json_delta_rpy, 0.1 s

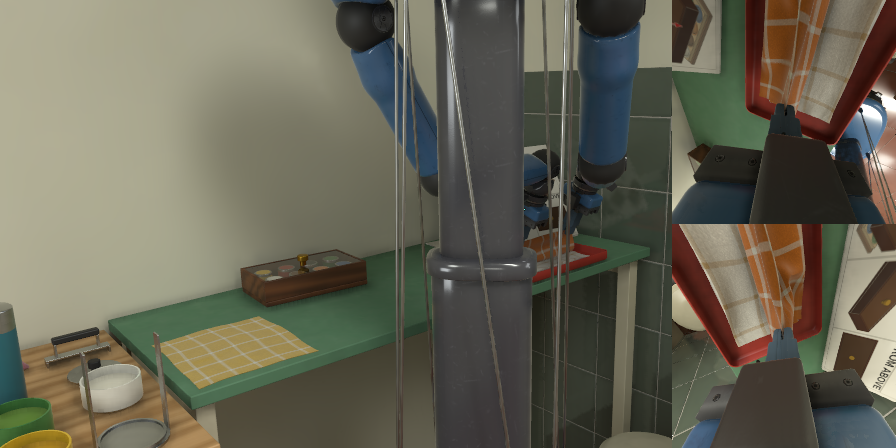R 653 -204 78, 25 28 -92, 62 69 38, 2. L 501 -67 79, 26 28 -93, -62 -69 -38, 2. Base. Camera -1235 -40 537, 94 24 -22, 23 -97 -6

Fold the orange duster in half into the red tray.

{"right": {"position": {"x": -3.4, "y": -3.1, "z": -4.3}, "rotation": {"roll": 0.2, "pitch": -0.2, "yaw": -0.1}, "grip": 0.00}, "left": {"position": {"x": -2.1, "y": -3.5, "z": -3.5}, "rotation": {"roll": 0.6, "pitch": -0.4, "yaw": -0.1}, "grip": 0.00}}
